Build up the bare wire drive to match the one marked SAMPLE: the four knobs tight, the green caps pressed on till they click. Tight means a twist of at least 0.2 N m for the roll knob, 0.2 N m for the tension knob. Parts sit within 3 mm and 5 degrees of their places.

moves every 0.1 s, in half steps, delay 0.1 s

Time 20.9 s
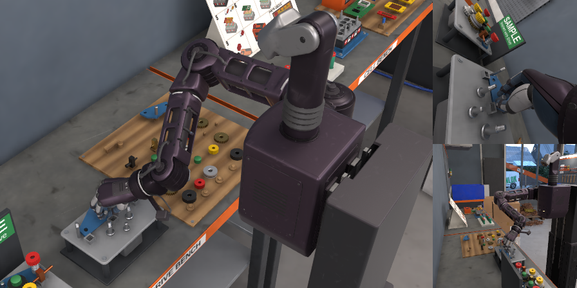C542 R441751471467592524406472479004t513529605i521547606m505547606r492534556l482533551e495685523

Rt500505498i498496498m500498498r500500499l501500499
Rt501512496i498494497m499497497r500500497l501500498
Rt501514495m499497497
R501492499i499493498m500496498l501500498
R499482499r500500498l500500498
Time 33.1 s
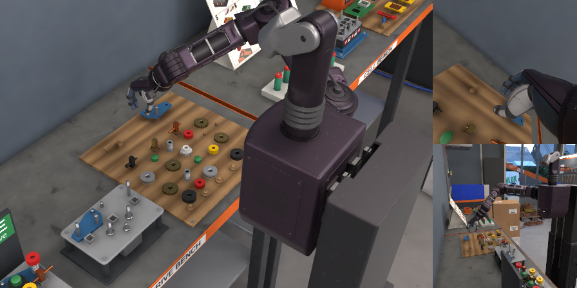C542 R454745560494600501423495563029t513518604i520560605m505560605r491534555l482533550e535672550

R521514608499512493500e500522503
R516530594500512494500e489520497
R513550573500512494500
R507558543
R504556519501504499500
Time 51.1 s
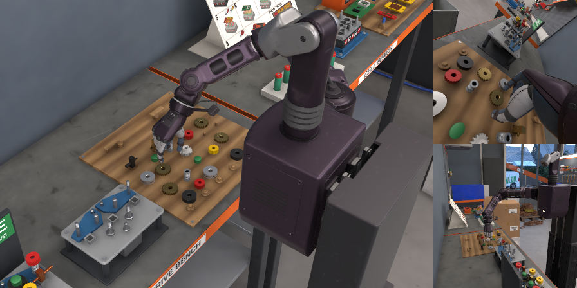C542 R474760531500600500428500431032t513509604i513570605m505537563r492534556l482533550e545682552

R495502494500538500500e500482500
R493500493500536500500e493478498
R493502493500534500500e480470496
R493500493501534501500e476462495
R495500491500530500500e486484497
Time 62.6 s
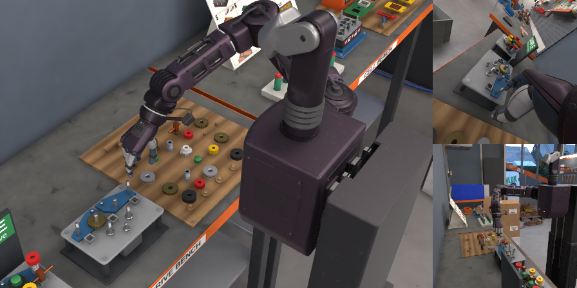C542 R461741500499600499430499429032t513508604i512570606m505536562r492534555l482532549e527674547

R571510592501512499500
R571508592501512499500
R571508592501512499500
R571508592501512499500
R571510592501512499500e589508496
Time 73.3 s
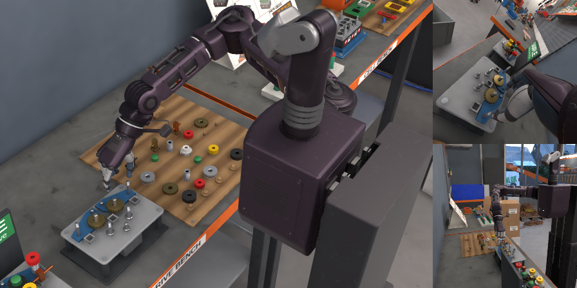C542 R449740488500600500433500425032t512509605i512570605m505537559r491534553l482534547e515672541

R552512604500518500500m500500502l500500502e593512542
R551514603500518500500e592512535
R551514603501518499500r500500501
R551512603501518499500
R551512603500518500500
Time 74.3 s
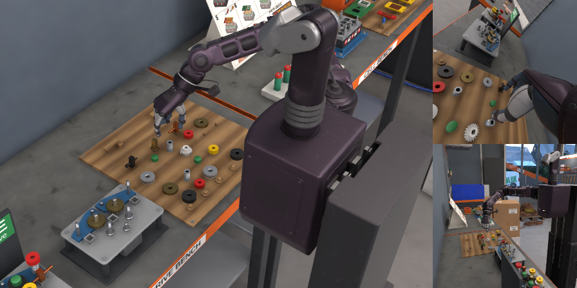C542 R475745540500600500414500449032t512508605i513570605m505537563r491534555l482533550e555678553

R551514605501520499500
R551512603501520499500e533508497
R550516598501518499500e520508498
R543528588500516500500e509514498
R537546575500516500500
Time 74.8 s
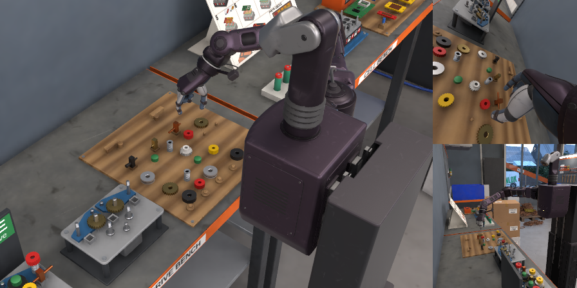C542 R487749565500600500407500464032t512508605i513570605m505537563r491534555l482533550e565682552

R525556548503512500500
R512556522503506500500
R503542506
R500526500
R500512497
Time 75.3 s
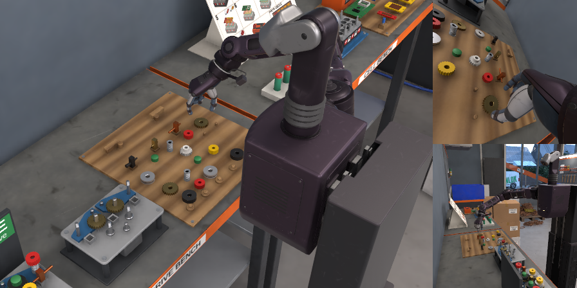C542 R493761577500600500404500471032t512508605i513570605m505537563r491534555l482533550e563688552

hold
hold
hold
hold
R500510497
R502522496
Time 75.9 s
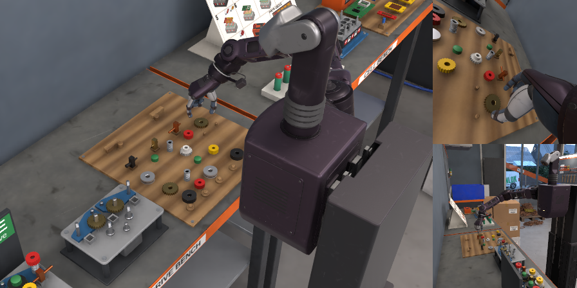C542 R493763577500600500404500471032t512508605i513570605m505537563r491534555l482533550e562689552

R502532496
R500532497
R500526497
R501518499
R500508497
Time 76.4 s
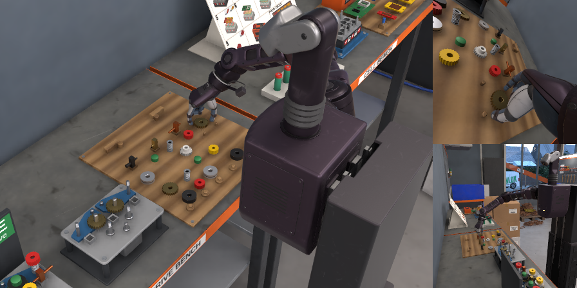C542 R493770577500600500404500471032t512508605i513570605m505537563r491534555l482533550e560693551

hold
hold
Rt500505500i500495500
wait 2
Rt500505500i500495500
Ri500495500
Ri500495500
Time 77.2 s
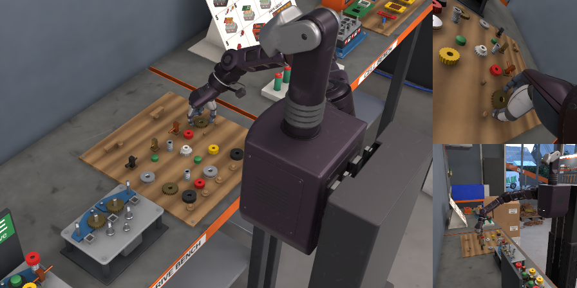C542 R493770576500600500404500471027t512511605i512566605m505537563r491534555l482533550e560694551

Rt500505500i500495500
Ri500494500
Rt500501500i500499500
Rt501505499i501495499m500500499l501500499
Rt501510498i501490498m500500497r500500498l501500498
Rt502513498i502487497
R501492499t501512498m500500497r500500498l501500498
R501472499t501512498i502487497m500500497r500500498l501500498
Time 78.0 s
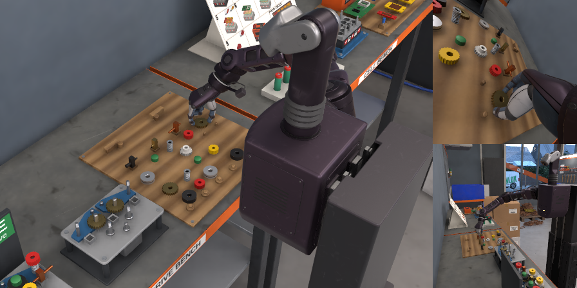C542 R493770576499600500404500471022t512515604i512562605m505537560r492534554l482533549e560694551

R498442489r500500498
R490416471500498500500m500500497r500500498l500500498e525448507
R479414448500494500500
R468434421499488499500t501513498i501488498m500500498r500500498l500500498
R459458399499482499500m500500498r500500498
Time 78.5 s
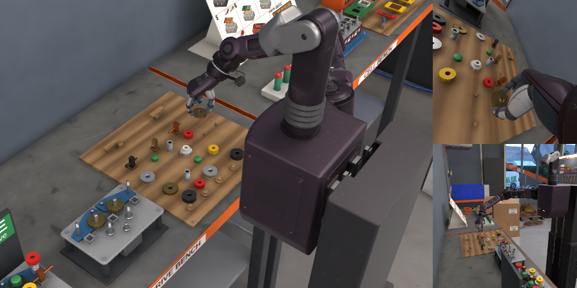C542 R491757572500600501405500470021t513515604i513561605m505537556r492534551l482533546e565685552

R455470392500480500500
R452476389500480500500m500501498r500501498l500501499e476480503
R455476389500482500500e463478504
R454476388499482501500e455478504
R455476386499480501500
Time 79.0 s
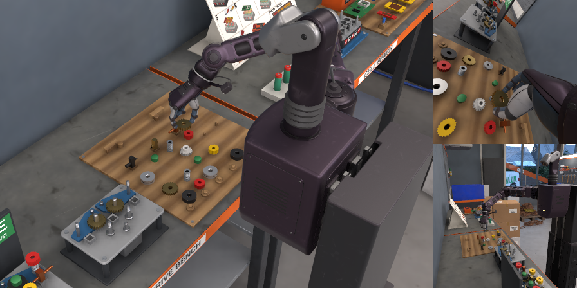C542 R480749547500600501410501456022t513515604i513562605m505538553r492535548l482534544e560680553

R455476389500480500500r500501499l500501499
R455476389500482500500
R455476389499482499500e424478491
R455478389497480500500e420476487
R455478389499480501500
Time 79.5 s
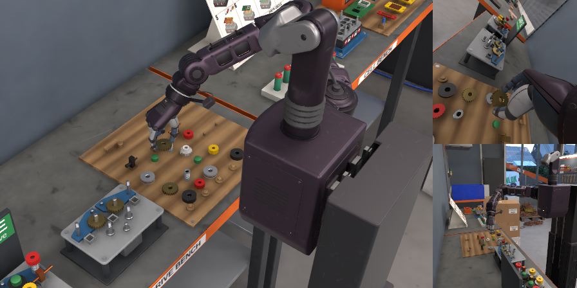C542 R469744520500600500419501442022t513515604i513562605m505538553r492536547l482535543e545675552

R456482388500482500500
R455486386500482500500
R454492388500482500500e408494462
R454496388499480501500e404496452
R454496388499480501500e406498445
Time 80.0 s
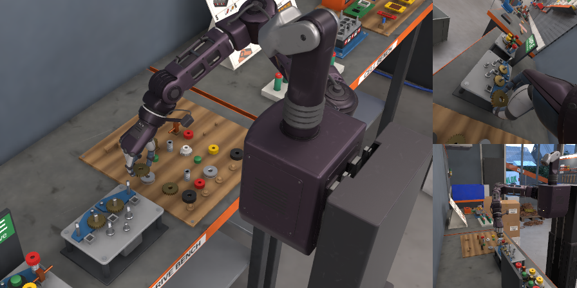C542 R458740494501600500429501430022t513515604i513562605m505538553r492536547l482535543e523671545

R456498391499482501500e416498444
R460498395500486500500e422506442
R467504411501490501500e436506445
R472512428e448512453
R482520451499496501500e466510466
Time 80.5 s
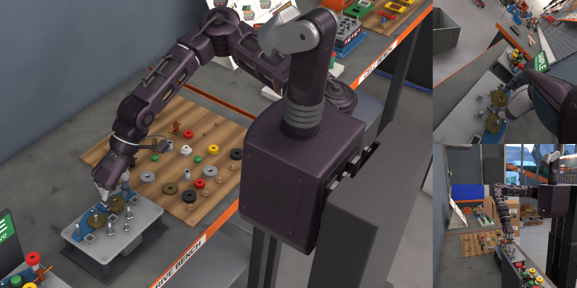C542 R447740468501600500439501420022t513515604i513562605m505538553r492536547l482535543e502671532

R490518474e482510481
R498516491e492508491
Re497504497
hold
hold
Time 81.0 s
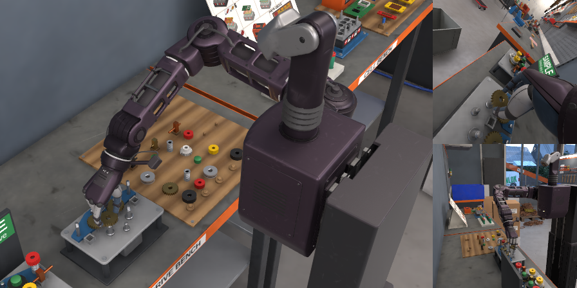C542 R444744462500600500441500419022t513515604i513562605m505538553r492536547l482535543e497673527

hold
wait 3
R500502497
R502506496
R502510496
R501512499
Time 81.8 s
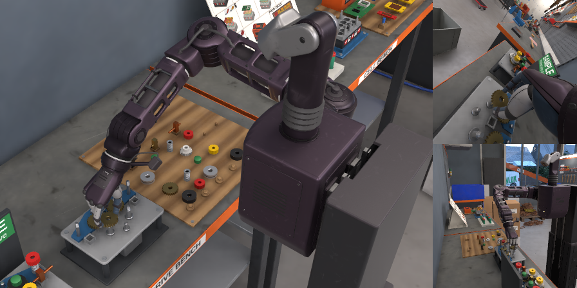C542 R444745462500600500441500419022t513515604i513562605m505538553r492536547l482535543e497673527

R501512499
R500512497
R500512497
R500512497
R500512497
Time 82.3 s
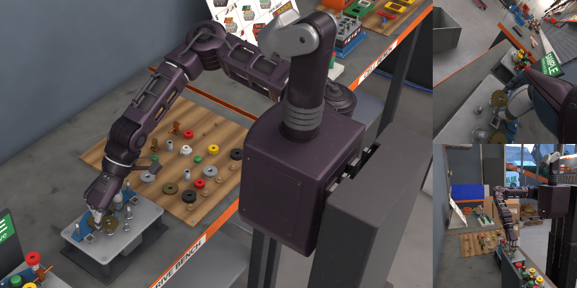C542 R444748462500600500441500419022t513515604i513562605m505538553r492536547l482535543e497675526

R500512497
R501512499
R501510499
R500510497
R500512497
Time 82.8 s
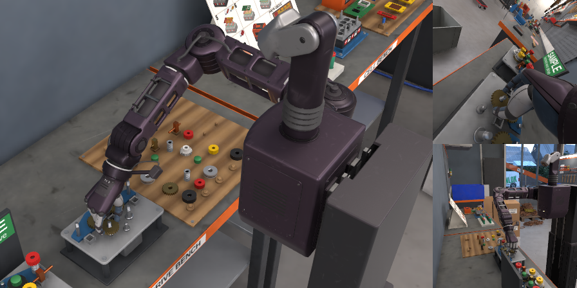C542 R444751462500600500441500419022t513515604i513562605m505538553r492536547l482535543e497678526

R500512497
R501512499
R501508499
R500504497
R500502497
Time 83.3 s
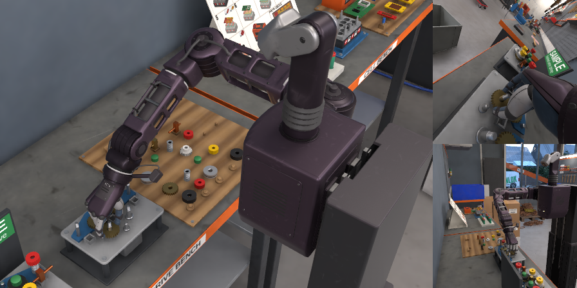C542 R444753462500600500441500419022t513515604i513562605m505538553r492536547l482535543e496680526

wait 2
Rt500509499i501491499
R500500497t500503500i500497500
R500498497t500499500i500501500
R500496497t500497500i500503500
R501482499t500495500i500506500
R503462500t500493500i500508500m500499504r500499504l500499503
R509436510t500496500i500505500m500500505r500499503
R519422526500498500500t500499500m500500505r500498503l500498505
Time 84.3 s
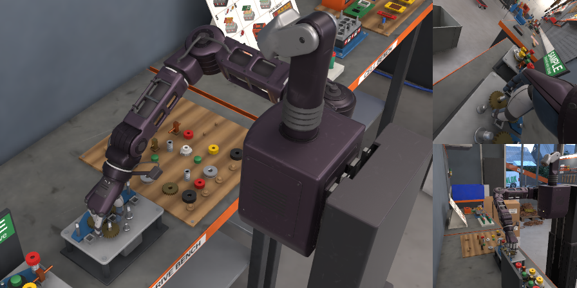C542 R444750462500600500441500419031t513509605i513568606m505537554r492535548l482535544e497677526

R535442552500496500500m500500505r500499504
R549472577500494500500m500499504l501499503e570486561
R559496590501494499500e582500566
R559504593501492499500m500500502r500500502l500500501e587512561
R560510592501492499500e588520554
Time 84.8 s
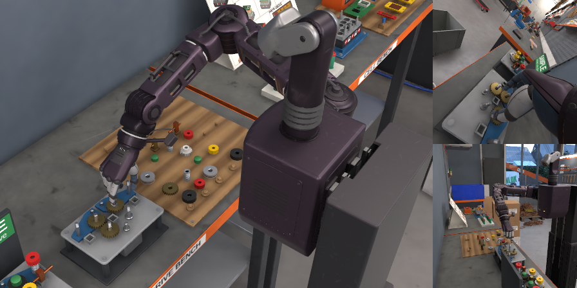C542 R453739476500600500443500418032t513508605i513570606m505536561r492534554l482532549e511671538

R559508590500494500500e594518549
R559510590500494500500e590518539
R559512590501494499500e589522532
R555526586501494499500e578526523
R547546574501492499500
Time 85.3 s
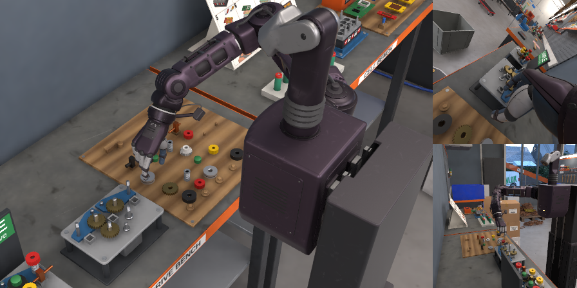C542 R468741500499600500448500415032t513508605i513570606m505537562r492533555l482532550e533676550

R531566548
R516578523501494499500
R505574506
R500560500
R499540499
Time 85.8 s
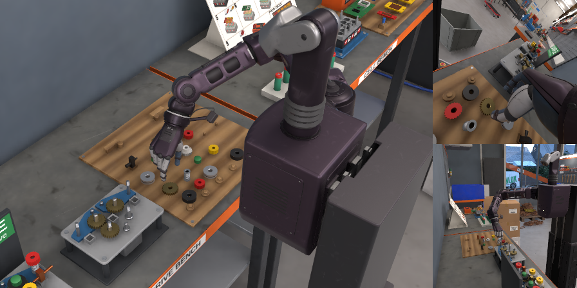C542 R475757511500600500452500412032t513508605i513570606m505537562r492533555l482532550e541686551

R500524497
R500510497
hold
hold
hold
hold
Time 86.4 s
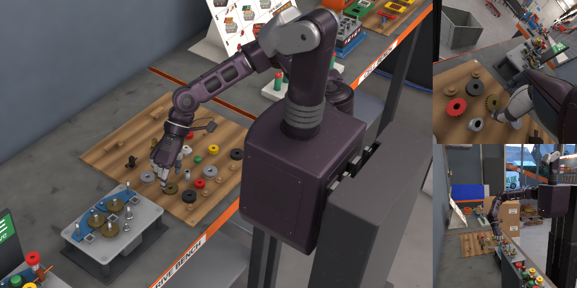C542 R475763511500600500452500412032t513508605i513570606m505537562r492533555l482532550e540690550

R500510497
R499522499e492508497
R499532499
R499532499
R500528497
R499518499
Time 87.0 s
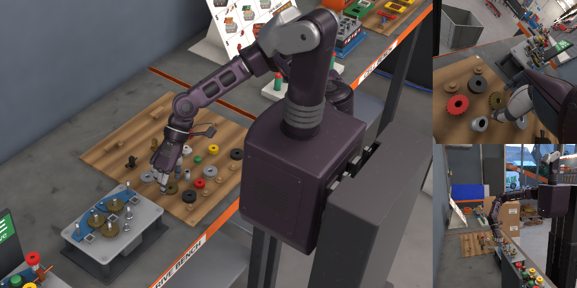C542 R475768511500600500452500412032t513508605i513570606m505537562r492533555l482532550e539692549

R500508497
hold
R501502499
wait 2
Rt500504500i500496500
hold
Rt500504500
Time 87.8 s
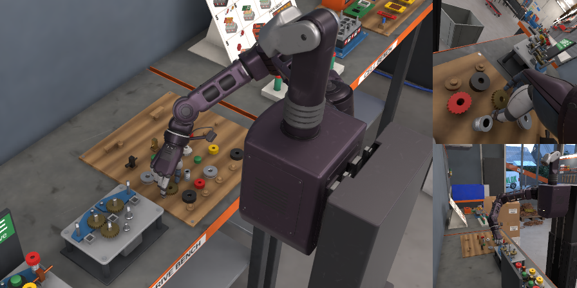C542 R475770511500600500452500412031t513509605i512570606m505537562r492533555l482532550e538694549

Rt500504500i500496500
Rt500504500i500495500
Rt500504500
Rt500504500i500495500
Rt500504500i501494500
Rt500505500
Ri501494500
Rt500500499i500496500
Rt500505499i500494499m500500499
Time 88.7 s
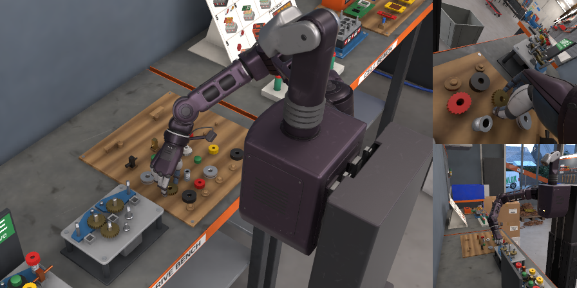C542 R475770511500600500452500412023t513515605i512565606m505537562r492533555l482532550e538694549

Rt500510498i501489498m500500497r500501498l501501498
Rt501513498i502486497r500500497
R500492500m500500497
R500474500t501512498m500500497r500500498l500500498
R499442499r500500498
R499410496m500500497r500500498l500500498e517446512
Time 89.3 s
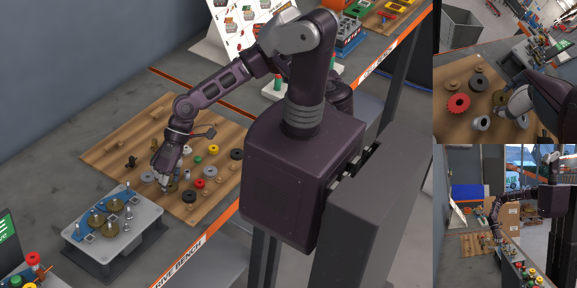C542 R475767511500600500452500412021t513516604i513563605m505537558r492534552l482533547e539693549

R496390487500502500500e512438510
R488386473500506500500m500500498r500500498l500501498e503438506
R475404452500508500500m500500498r500500498e480444499
R459428426500508500500e448452488
R450458407499506499500m500501498r499501498l500501498e422464477
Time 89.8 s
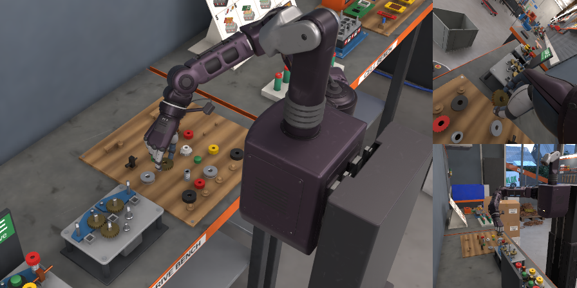C542 R471743505500600501449500414021t513516605i513563605m505537554r492534549l482534544e540679551

R443480397499506499500e408472468
R443494397499506501500
R447500404499506501500
R455504416r500501500
R464512432500504500500
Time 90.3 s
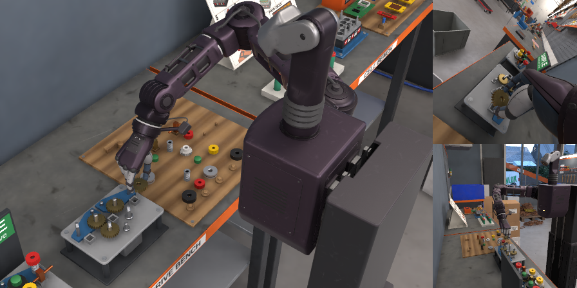C542 R458740482500600500445500417021t513516605i513563605m505538553r491535547l482535543e518673543

R476518454e455502468
R488520475e475504482
R498516491
R500508497500500503500
hold
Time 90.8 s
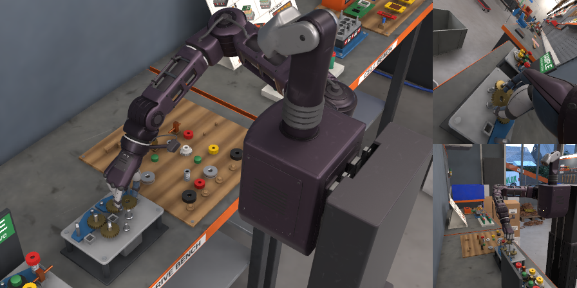C542 R454744474501600500443500418021t513516605i513563605m505538553r491535547l482535543e508673537

hold
hold
Rt502513498r500501499
hold
hold
R500500497
